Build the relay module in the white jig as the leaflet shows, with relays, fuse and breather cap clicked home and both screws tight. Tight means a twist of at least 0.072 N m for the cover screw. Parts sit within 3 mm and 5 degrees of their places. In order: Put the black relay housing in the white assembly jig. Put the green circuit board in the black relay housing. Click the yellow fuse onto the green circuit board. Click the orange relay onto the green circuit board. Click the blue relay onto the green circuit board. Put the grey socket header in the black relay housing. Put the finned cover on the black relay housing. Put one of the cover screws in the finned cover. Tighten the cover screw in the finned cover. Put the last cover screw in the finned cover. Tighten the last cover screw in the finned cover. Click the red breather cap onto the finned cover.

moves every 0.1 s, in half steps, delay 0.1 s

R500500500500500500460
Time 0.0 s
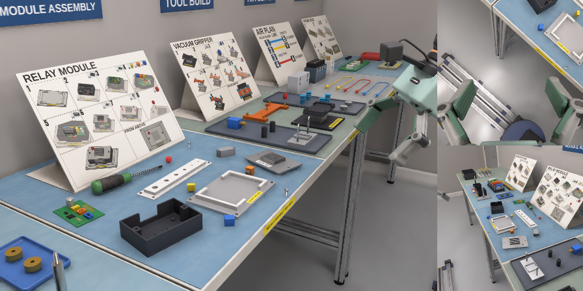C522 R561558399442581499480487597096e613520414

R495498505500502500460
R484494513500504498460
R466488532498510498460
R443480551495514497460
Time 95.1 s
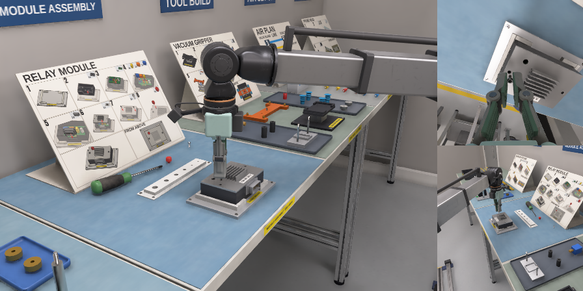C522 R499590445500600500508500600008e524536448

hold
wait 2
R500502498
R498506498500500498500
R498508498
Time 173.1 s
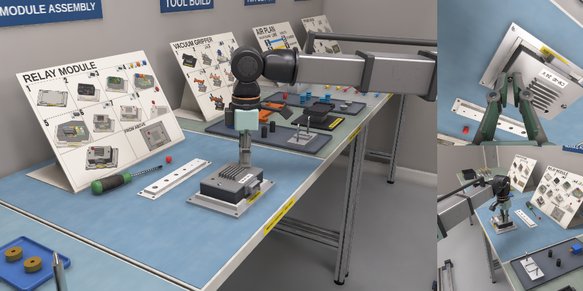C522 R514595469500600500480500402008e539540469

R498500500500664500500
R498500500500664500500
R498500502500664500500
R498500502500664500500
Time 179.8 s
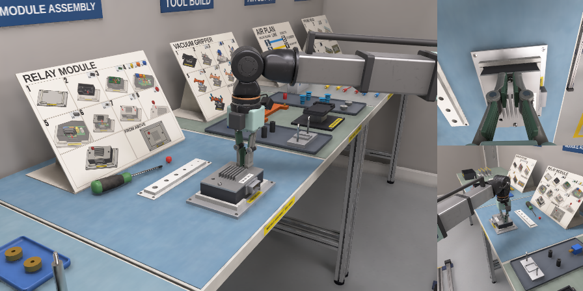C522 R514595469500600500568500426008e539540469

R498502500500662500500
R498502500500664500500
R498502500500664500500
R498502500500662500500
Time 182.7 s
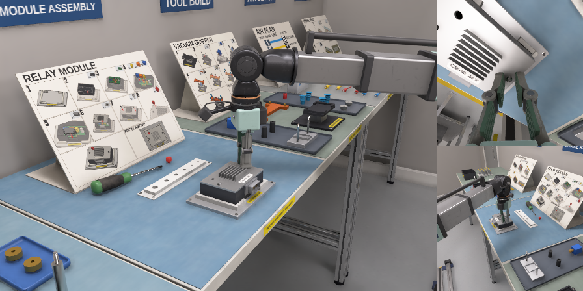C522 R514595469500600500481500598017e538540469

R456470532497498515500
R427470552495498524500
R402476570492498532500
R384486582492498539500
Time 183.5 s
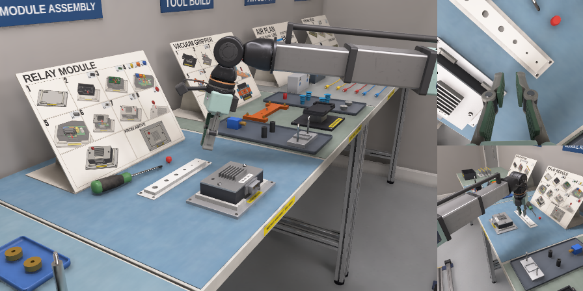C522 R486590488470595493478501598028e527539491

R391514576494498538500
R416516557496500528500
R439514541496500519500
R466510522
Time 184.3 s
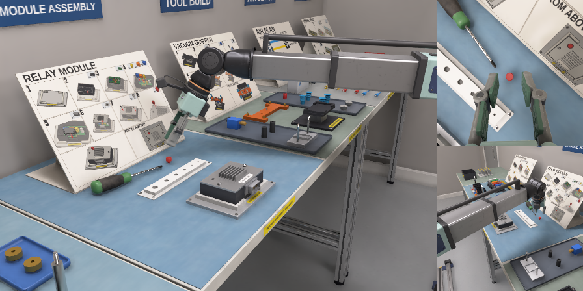C522 R467593502450586488477500597034e520545503

hold
R500502500
R498508498
R496518499
R493532497
R491544498
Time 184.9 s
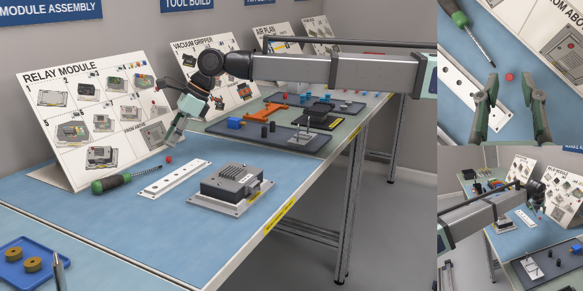C522 R466595502450586489477500597034e519547503

R489546496
R491542498
R493532497
R496522499
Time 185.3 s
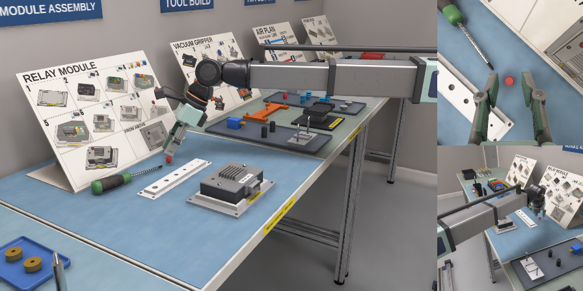C522 R465601501450586489477500597034e518552503

hold
hold
R500502500
R500500500500500500466
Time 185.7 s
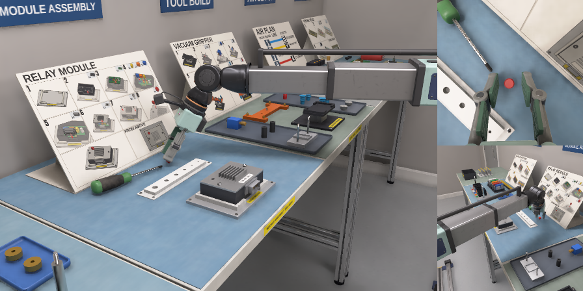C522 R464603501450586489478500597034e517554503

hold
R500500500
hold
hold
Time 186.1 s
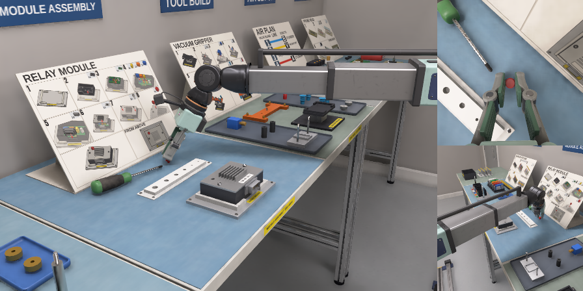C522 R464603501450586489478500597014e517554503

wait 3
R504492497500498500500
R506482491
R517464472500496500500
R530452451500492500500
R549444422500488500500
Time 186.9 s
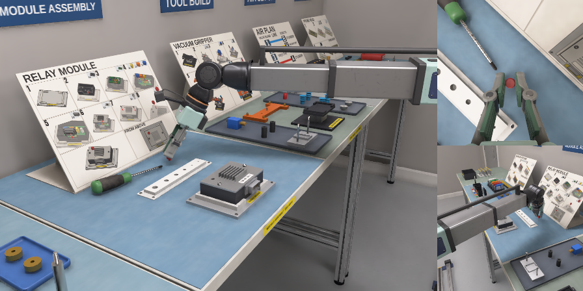C522 R467599498450586488476500597014e520550500

R564446399500484500500
R575454382500480500500
R581464372500478500500
R585474368498478500500
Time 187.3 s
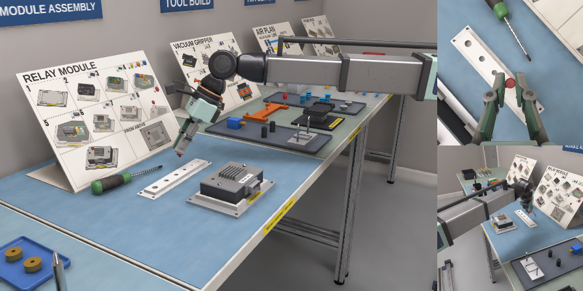C522 R476592483451586484468499595014e527545491

R584480366498478500500
R580488373498480500500
R570498387500484498500
R555504413500488498500
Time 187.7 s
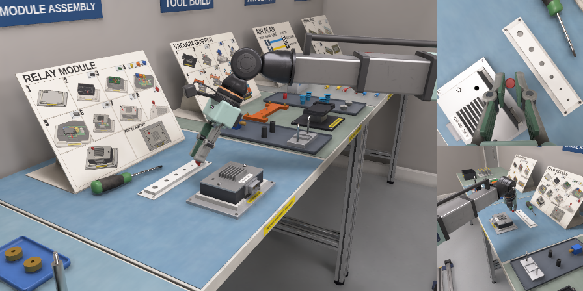C522 R489589462453585478457500590014e539542476

R540506438500492498500
R523504464
hold
hold
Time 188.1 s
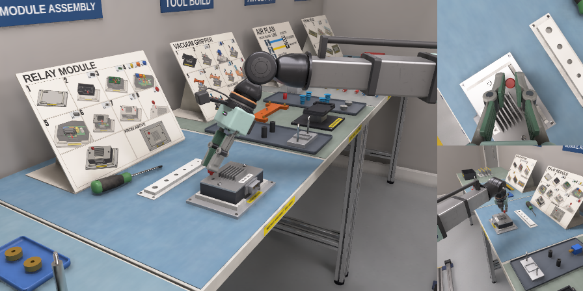C522 R495590452455586476453500588014e546542467

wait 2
R500502500
R500504500
R502508500
R502510500
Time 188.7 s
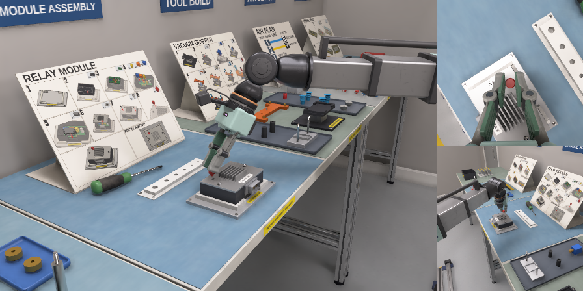C522 R495590452455586476453500588014e546543466

R502514500500500502500
R500518500
R500520500
R500520500
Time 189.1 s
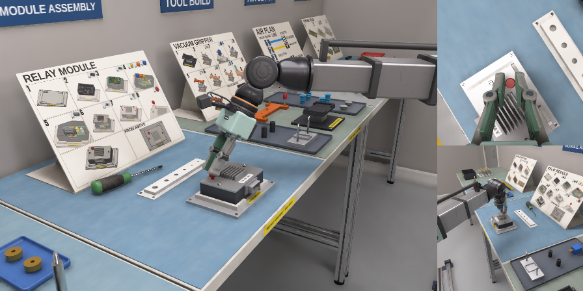C522 R496592452454586476453500588014e546545466

R500518500
R500518500
hold
R498516500
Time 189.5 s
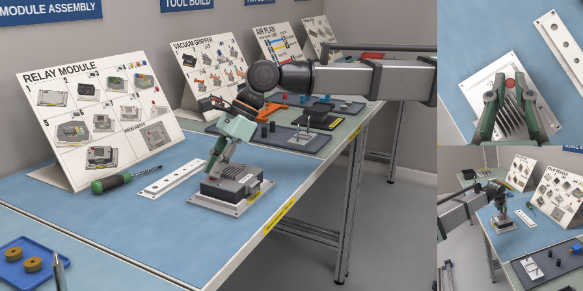C522 R496593452453585476453500588015e547546466

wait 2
R498510500
R498504500
R498498500
R498494500
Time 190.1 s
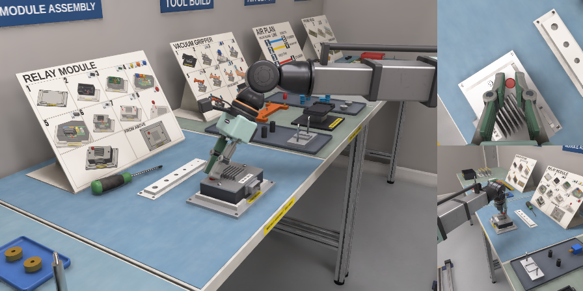C522 R496594452454585476453500588014e547546466

R498492500
hold
hold
hold
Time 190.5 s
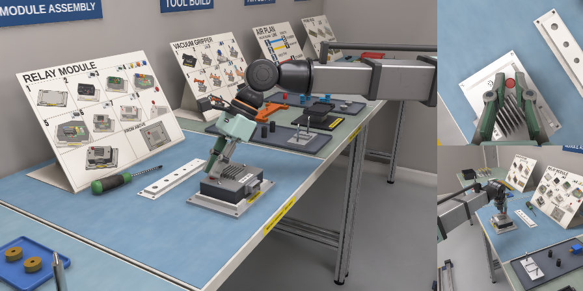C522 R496593452455586476453500588014e546545466

hold
R498500500
R498504500
R498506500
R498508500500500500514
R500506500500500500511
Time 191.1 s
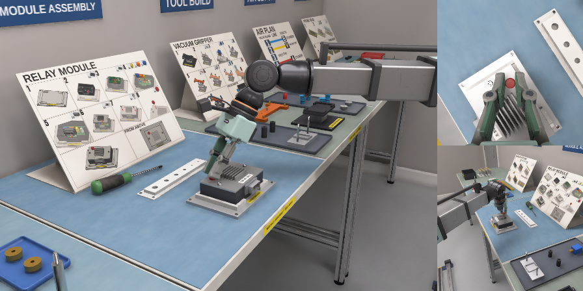C522 R496594452454586476453500588014e546546466

hold
hold
hold
hold
R500494500
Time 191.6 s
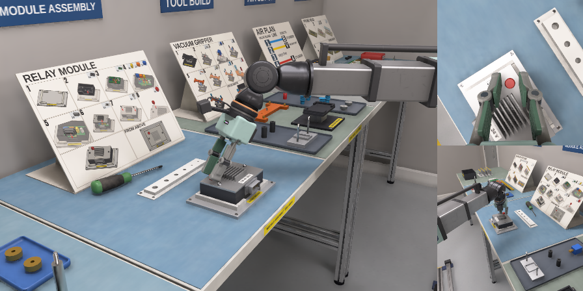C522 R495594452454586476453500588025e546546466

R500482502500500500540
R505458503500500500540
R509432506500500500540
R514400509500500500540
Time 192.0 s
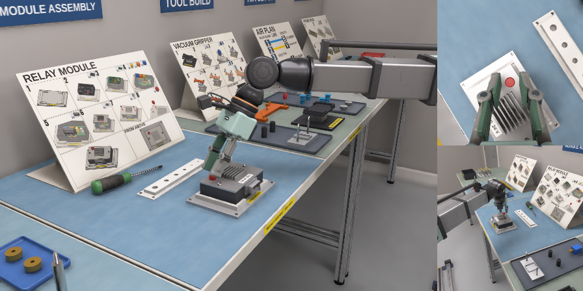C522 R496591452454586476453500588033e546544466

R520380510500500500540
R523372512500500500531
R523380512
R519404510
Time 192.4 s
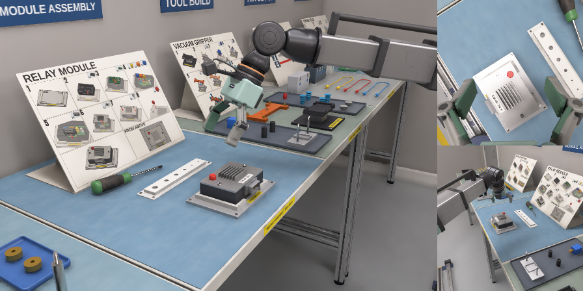C522 R499570454454586476453500588095e550526468

R514432507
R507460503
R504482501
hold
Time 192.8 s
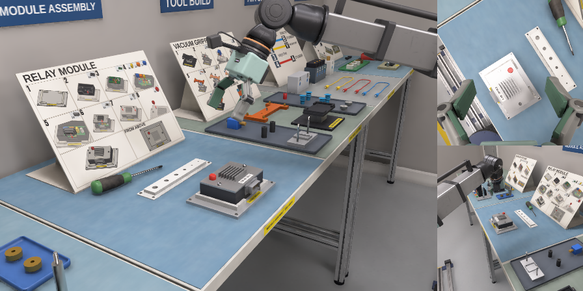C522 R501561455455586476453500588095e551519469

R500498500
hold
hold
hold
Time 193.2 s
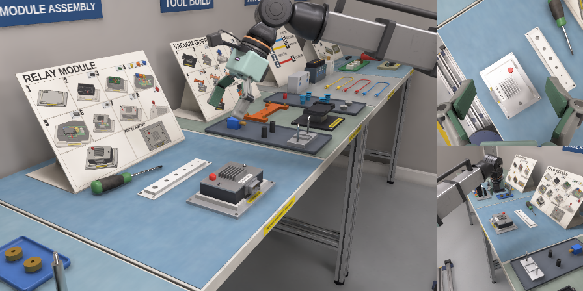C522 R501561455455586476453500588095e551518469

hold
hold
hold
hold
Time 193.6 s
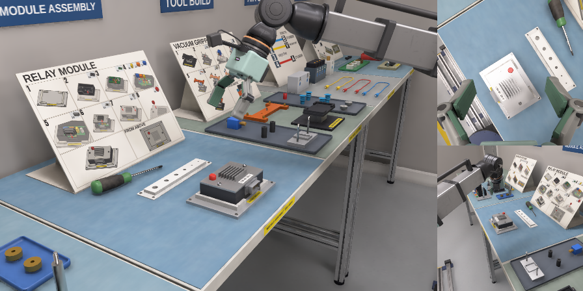C522 R501561455455586476453500588095e551518469

done
